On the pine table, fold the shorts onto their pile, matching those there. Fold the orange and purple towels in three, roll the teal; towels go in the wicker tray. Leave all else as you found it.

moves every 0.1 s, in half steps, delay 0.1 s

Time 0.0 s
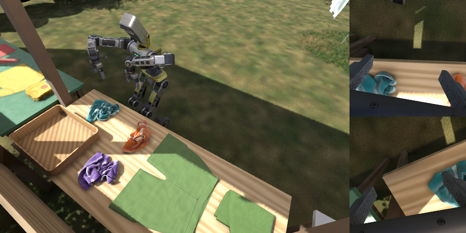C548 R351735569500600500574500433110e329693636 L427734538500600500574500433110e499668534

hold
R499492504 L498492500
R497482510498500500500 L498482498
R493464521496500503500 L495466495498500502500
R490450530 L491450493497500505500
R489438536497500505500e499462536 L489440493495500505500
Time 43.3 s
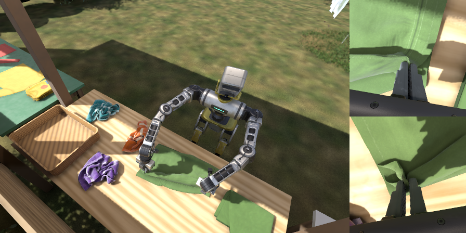C548 R469774373494599489585500448008e497710446 L565776352518594529585500448003e614713377

R493514491498500502500 L495510495
R495512493498500502500 L497508494
R495508495 L499506496
R497504496
hold
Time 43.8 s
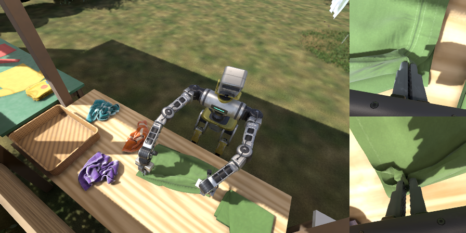C548 R468777371493599488585500448008e499713444 L565777351518594529585500448003e611715378

hold
R496500499498500500504 L502500498500500500510
R492500499498500500510 L503500494500500500515
R490500499498500502500 L503500494
R492502499498500502509 L503500494500500500509
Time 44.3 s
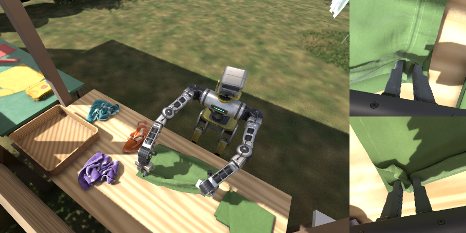C548 R466777371492599487585500448018e500713443 L565777350518594529585500448018e611715378

R492500499 L505500493
R492500499498500500509 L503500494500500500509
R494500499498500500500 L503500494
R492500499498500502500 L503500494
R494500501498500502500
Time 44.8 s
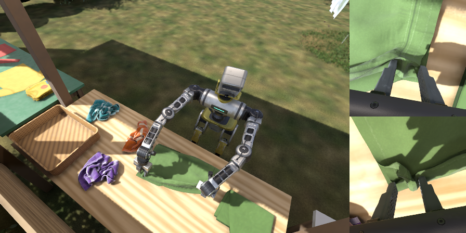C548 R464777371491599486585500448036e500714443 L566777348518594529585500448036e610715379

hold
hold
hold
R497488494498500500503 L499490496496500503504
R495476491494500503510 L497476494491500505510e528468486
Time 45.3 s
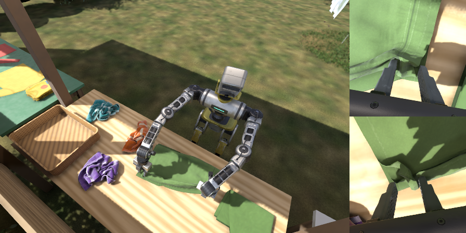C548 R463777371491598485585500448039e499713444 L566777347517594528585500448039e611715378

R494460487493500505500 L495460491485500510500
R494452489493500505500 L495450493481500511500
R497444496498500500500 L497444496485500510500
R503440506504500497500 L500440502489500508500
R510438513507500495500 L501440510493500505500
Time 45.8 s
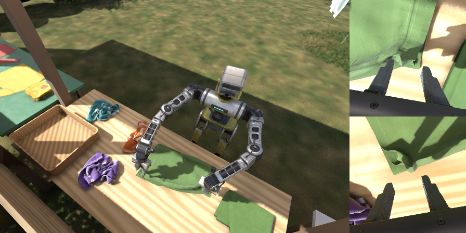C548 R462765369489598481585500448046e498707445 L565765346510598516585500448046e621705374

R515440520509500495500 L502442516493500505503
R520440528509500495500 L505444520493500505500e530458500
R525440533509500495503e483454527 L507444523492500503500
R530440540509500495500 L508446531494500503500
R535440548509500495500 L509448537495500505500
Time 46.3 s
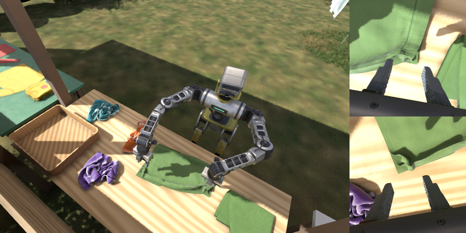C548 R469747377494599490585500448049e494695451 L567748352505600508585500448049e631693374

R540444555509500493500 L512452543493500505500
R545444560509500493500 L513452549493500505500
R547446566509500495500 L515456550495500505500
R547450566509500495500 L515464548494500503500
R540462555507500495500 L512472541494500503500
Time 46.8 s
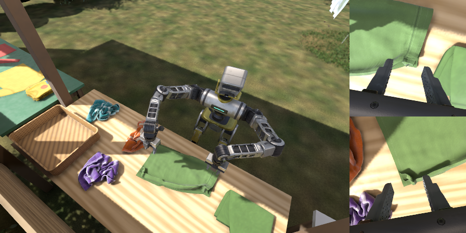C548 R480732393498600498585500448049e488684466 L570736365501600501585500448049e641686375

R528474539e494476529 L508482529
R515488520504500497500 L504492514
L501498504
L500500500
hold
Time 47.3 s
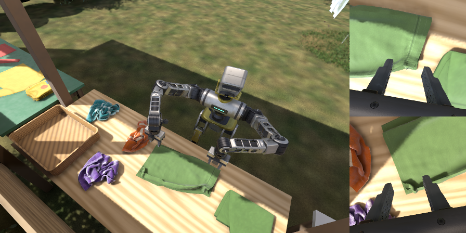C548 R484729398500600500585500448049e487680470 L571734369500600500585500448049e643684376

R502502498500500500497
R503510492498500500500 L500500500
R504520483496500503497
R506534471494500503500
R507546463492500503497
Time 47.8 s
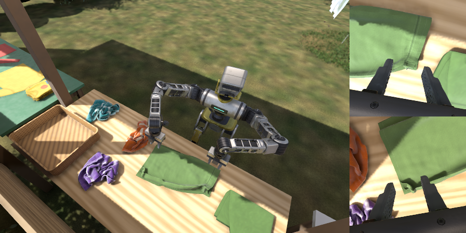C548 R485733395499600498585500448043e487682468 L571734369500600500585500448049e643684376

R506554457493500505500
R506558457493500505497
R504560457491500505500
R501562462491500505497
R497562464491500505500
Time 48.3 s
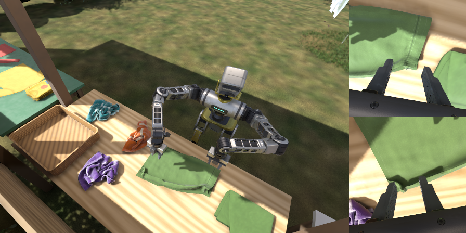C548 R486747385495600491585500448034e488688462 L571734369500600500585500448049e643684376

R495562466491500505497
R492562469491500505500
R488562473491500505497
R485562476493500505500
R483562480494500503497e506530483
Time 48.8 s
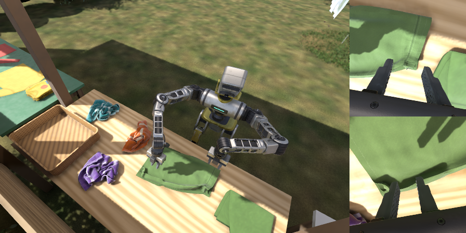C548 R484764376490598484585500448028e489696457 L571734369500600500585500448049e643684376

R483560482e509530481
R484556486498500500497
R486546490
R491532495500500500497
R495514497
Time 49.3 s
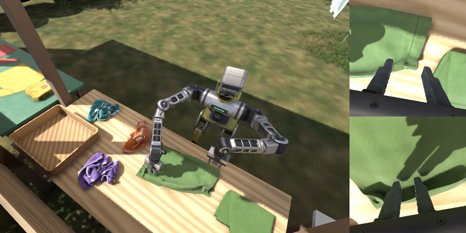C548 R480779373490598482585500448019e491706452 L571734369500600500585500448049e643684376

R498504500500500500497
hold
R500500500500500500497
hold
R500500500500500500497
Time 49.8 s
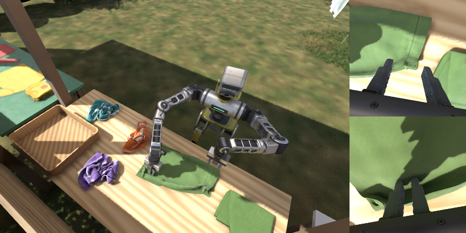C548 R480779372490598482585499448013e492706452 L571734369500600500585500448049e643684376

hold
R500500500500500500497
hold
R500500500500500500497
R496500501498502500500
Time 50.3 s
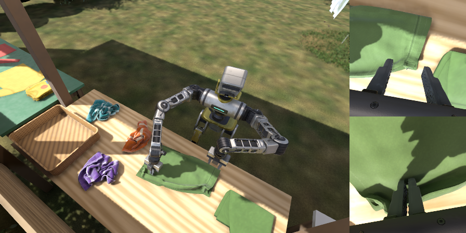C548 R480779372490598482585499448000e492706452 L571734369500600500585500448049e643684376

R490500499496506501500
R482500499494510501500
R475500497492514501500
R471500498492516501500
R469500498490516501500
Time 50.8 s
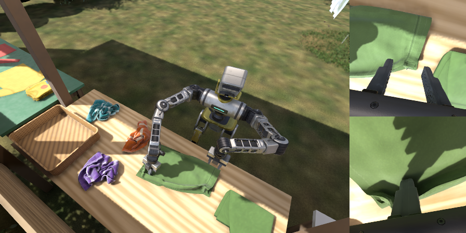C548 R475779372487597478580497440000e490706453 L571734369500600500585500448049e643684376

R467500498488518502500
R467500498488518500500
R467500498490516499500
R467500498490514501500
R465500499492512501500
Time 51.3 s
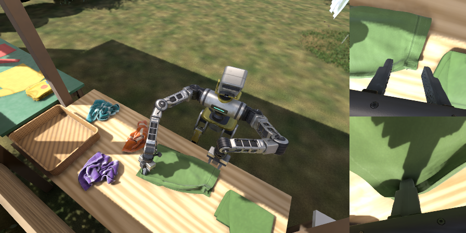C548 R467779372483594471571491430000e488707456 L571734369500600500585500448049e643684376

R465500499492512499500
R465500499492510499500
R465500499492510501500
R467502498494508501500
R468502500494508499500
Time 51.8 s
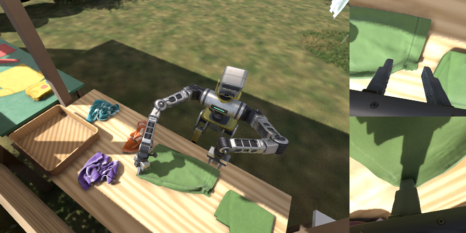C548 R457779371480592466563486424000e487710457 L571734369500600500585500448049e643684376

R470500500492510499500
R472500502492510501500
R476496503494506501500
R480490503
R484482502500502500500
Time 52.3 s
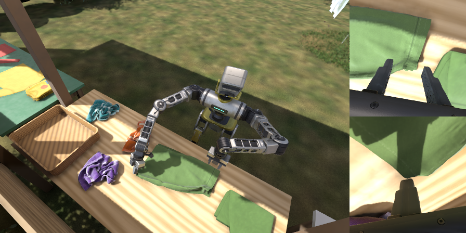C548 R450778372478590462558481421000e486711458 L571734369500600500585500448049e643684376

R486476504
R490476503500500500500
R494482503
R498490500
hold
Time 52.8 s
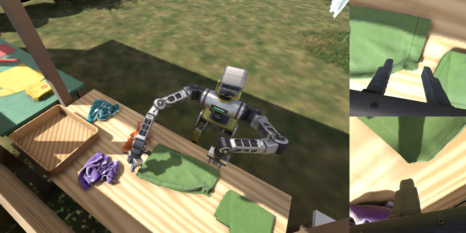C548 R448774373477590463558481420000e486709459 L571734369500600500585500448049e643684376

hold
R512490502502498500507
R527480506506494497513
R542466512512492496500
R557458514516488496510
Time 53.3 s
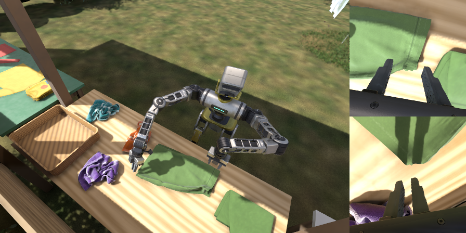C548 R453770374480592466560484422013e485705461 L571734369500600500585500448049e643684376

R567450515518486496500
R571446518517486494510e505456503
R573444518517486494500e508456501
R571444520519484493509e512458498
R569448519519484493500
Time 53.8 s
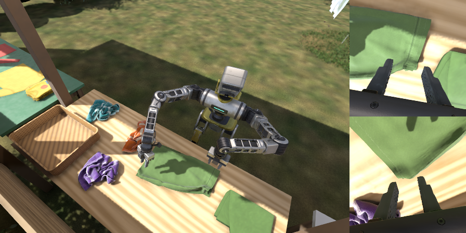C548 R470757378487597477568492428042e486696462 L571734369500600500585500448049e643684376

R563452516515488494504
R548464512512490496500
R533474508510492497500
R519488503
R506494501
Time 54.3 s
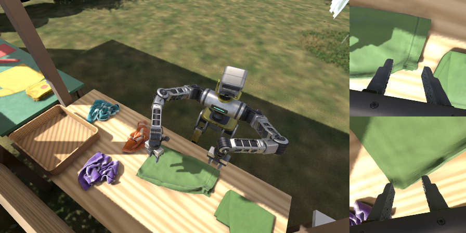C548 R483747382493599488575497434046e489689460 L571734369500600500585500448049e643684376

hold
R498500500
R500502498500500500503 L498500500500500500503
R503506495 L491506507498500500500
R509510491500498502506 L482514515498500502504
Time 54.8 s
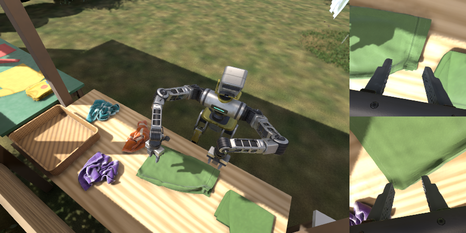C548 R483747381493599488575497434049e489689460 L571734369500600500585500448052e642684376

R516514484500496502500 L471524524496500503500
R523518477500494502505 L462532530496500503504e470500502
R526522472498494500500 L455538537496500503500
R528526472498494500505 L451538539494500503505
R528526472498494502500 L451540539494500503500
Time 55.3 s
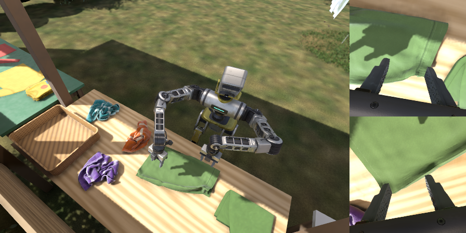C548 R488751376493599487578498437062e492691456 L562742376498600497585500448065e636685376

R528526472500494502506 L451540539495500505505
R528524470500494502500 L451542539495500505500
R528524472500494502505 L449540539494500503504e447508511
R528524472498494502500 L449540539494500503500e445508514
R526524472498494500505 L451540539495500505505e446510516
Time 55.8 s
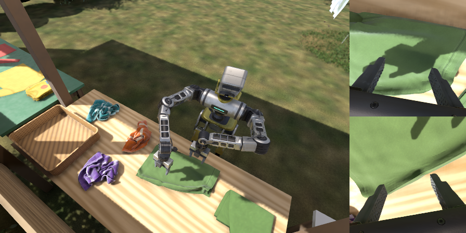C548 R496758368491599487581499442073e497695448 L548753387495600491585499448074e623688378

R528526472498494500500 L451540539495500505500
R528524472498494502504 L451540539497500505503
R526522472500494502500 L453536539496500503500
R525520474500494500500 L458534534494500503500
R520518481 L467526527
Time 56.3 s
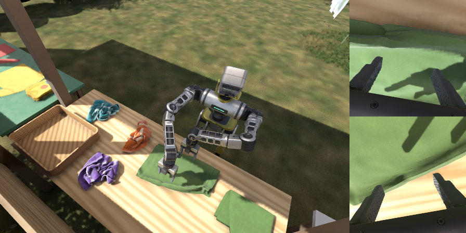C548 R504765360492599486585500447082e506701440 L534764398492599486585500448082e605693384

R512512486498498502500 L476518517498500502500
R507506493 L487510508
R502502498500500500503 L496504503500500502503
hold
hold
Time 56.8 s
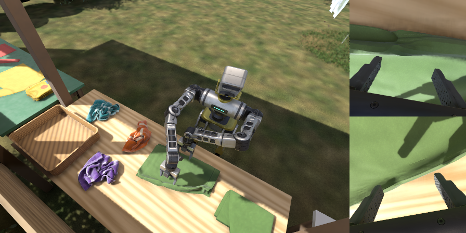C548 R506767358491599485585500448085e508702438 L531767401491599486585500448085e602695385

hold
hold
R500506500 L500506500
R500514500 L500514500
R500524500 L500524500
R500530500 L500530500e494506503
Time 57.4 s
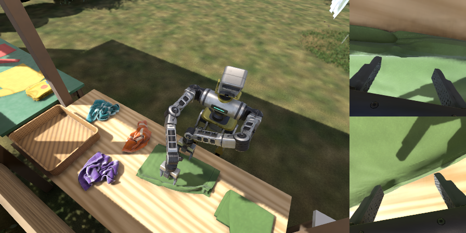C548 R506768358491599485585500448085e508703438 L531768401491599486585500448085e602696385

R500536502 L500536502e492510503
R500538500 L500536502
R500538500 L500538502
R500534500 L502534500
R500526502 L500526500500500500497
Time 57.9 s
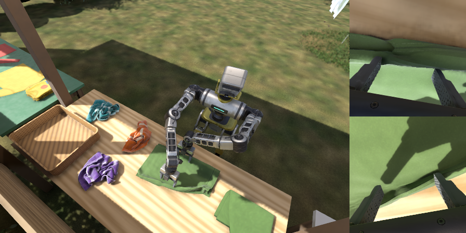C548 R506778358491599485585500448085e509708437 L531778401491599486585500448085e601700385

R500518502 L500518500
R500510500 L500510500
R500504498500500500497
hold
hold
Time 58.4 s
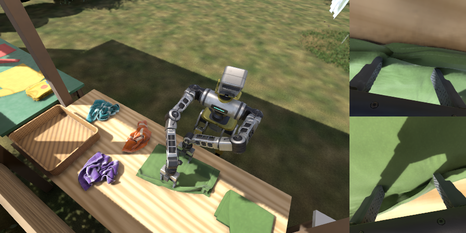C548 R506781359491599485585500448082e509710437 L531781401491599486585500448082e600702385

L500500500500500500503
hold
hold
R500500500500500500494 L500502498500500500494
hold
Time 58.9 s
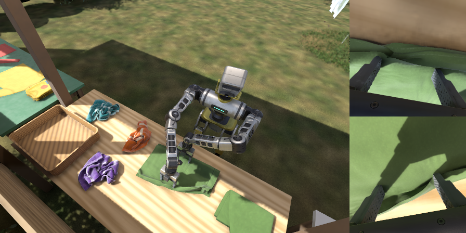C548 R506781359491599485585500448076e509710437 L531781401491599486585500448079e600702385

L500502500500500500497
hold
R500502500500500500494 L500500500500500500494
hold
R500502500500500500494 L500500500500500500494
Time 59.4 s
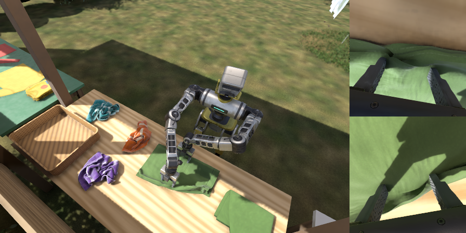C548 R506781359491599485585500448070e509710437 L531781401491599485585500448070e600702385

hold
R498500500500500500494 L500502500500500500494
hold
hold
R500502500500500500494 L500500500500500500494
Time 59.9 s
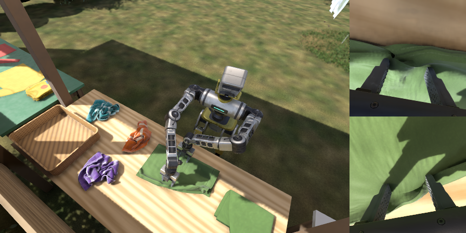C548 R506781359491599485585500448058e509710437 L531781401491599485585500448058e600702385

hold
R500502500500500500494 L500500500500500500494
hold
R500500500500500500494 L500502500500500500494
hold
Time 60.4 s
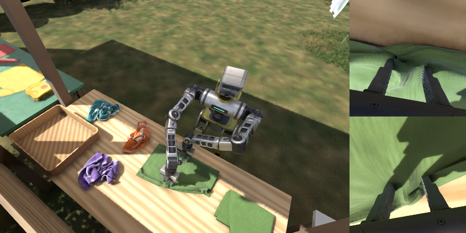C548 R506781359491599485585500448041e509710437 L531781401491598485585500448041e600702385

hold
R500502500500500500494 L500500500500500500494
hold
R500502500500500500494 L500502500500500500494
hold
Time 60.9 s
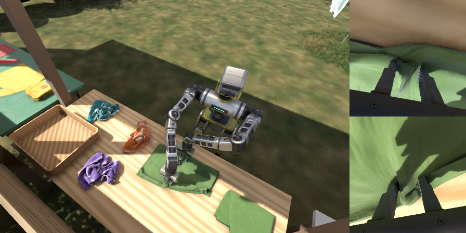C548 R506781359491599485585500448029e509710437 L531781401491598485585500448029e600702385

R500502500500500500494 L500502498500500500494
hold
L500500500
R500500500500500500494 L500500500500500500494
hold
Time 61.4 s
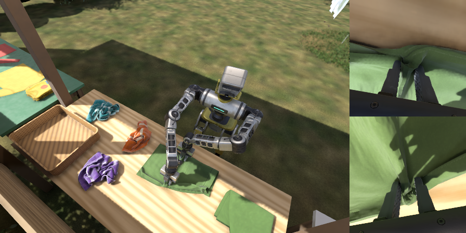C548 R506781359491599485585499448018e509710437 L531781401491598485585500448018e600702385

hold
R500502498500500500494 L500502500500500500494
hold
hold
R500502500500500500496 L500500500500500500496
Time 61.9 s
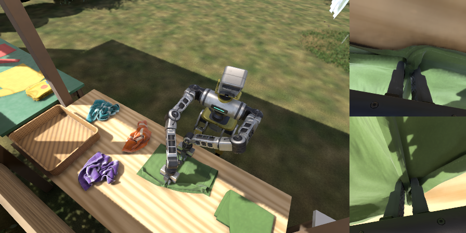C548 R506781359491599485585500448012e509710437 L531781401491598485585500448012e600702385

hold
R498500500500500502497 L500502500500500500497
hold
R500502500500500500504 L500502500500500500503
hold
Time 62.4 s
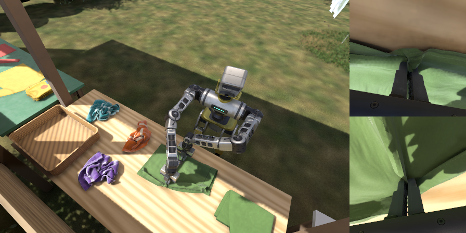C548 R506781359491598485585500448006e509710437 L531781401491598485585500448007e600702385

L500502500500500500497
R500500500 L500500500
L500500500500500500503
hold
hold
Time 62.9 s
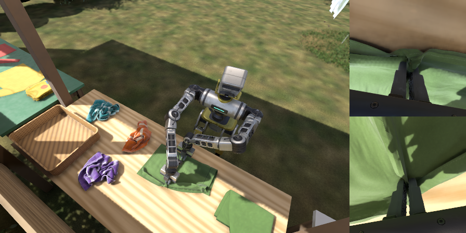C548 R506781359491599485585500448006e509710437 L531781401491598485585500448006e600702385

hold
hold
R500502500500500500507 L500502500500500500507
hold
hold
hold
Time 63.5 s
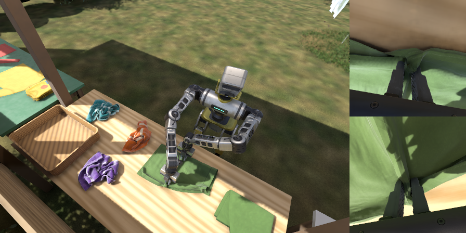C548 R506781359491598485585500448013e509710437 L531781401491598485585500448013e600702385

hold
hold
hold
hold
hold
hold
hold
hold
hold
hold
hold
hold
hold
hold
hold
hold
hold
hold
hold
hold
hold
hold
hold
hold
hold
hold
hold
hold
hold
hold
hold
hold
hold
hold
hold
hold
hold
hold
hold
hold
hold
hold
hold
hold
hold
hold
R500500500500500500506 L500500500500500500506
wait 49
R500502500500500500506 L500502500500500500506
hold
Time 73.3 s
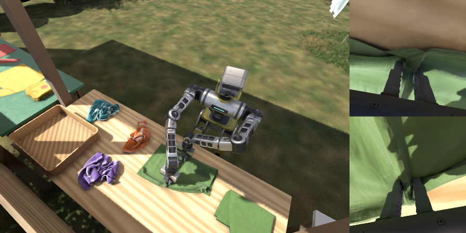C548 R506781359491598485585500448023e509710437 L531781401491598485585500448022e600702385

hold
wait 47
R500502498500500500506 L500500500500500500506
hold
R500502500
hold
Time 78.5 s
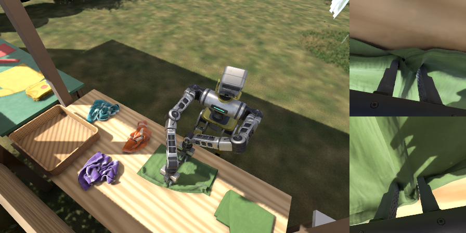C548 R506781359491598485585500448031e509710437 L531781401491598485585500448031e600702385

R498500500500500500506 L500502500500500500506
hold
hold
R500502500
R500502500500500500506 L500502500500500500506
hold
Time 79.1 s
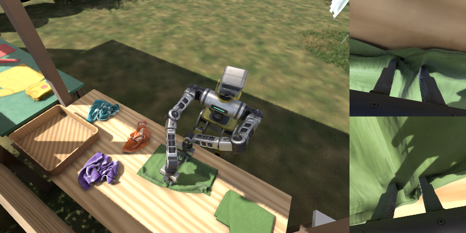C548 R506781359491598485585500448043e509710437 L532781401491598485585500448043e600702385

hold
hold
R500502500500500500507 L500500498500500500506
hold
hold
L500502500
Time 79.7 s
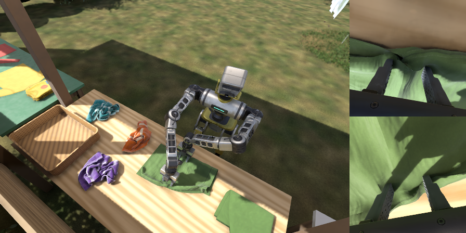C548 R506781359491598485585500448050e509710437 L532781401491598485585500448049e600702385

hold
hold
hold
hold
hold
hold
hold
hold
hold
hold
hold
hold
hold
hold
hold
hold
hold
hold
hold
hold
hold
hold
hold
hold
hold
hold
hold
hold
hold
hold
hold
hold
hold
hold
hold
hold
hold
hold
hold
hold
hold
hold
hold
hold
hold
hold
R500502500500500500506 L500502500500500500507
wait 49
R498502498500500500506 L500502498502500500506
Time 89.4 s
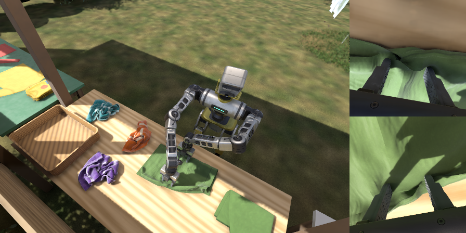C548 R506781359491598485585500448055e509710437 L532781401490598485585500448056e600702385

hold
R500502500
hold
R500502500500500500507 L500502500500500500506
hold
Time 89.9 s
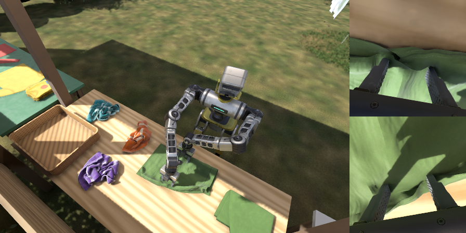C548 R506781359491598485585500448068e509710437 L531781401491599486585501448067e600702385

hold
hold
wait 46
R500502500500500500506 L500502500500500500506
hold
hold
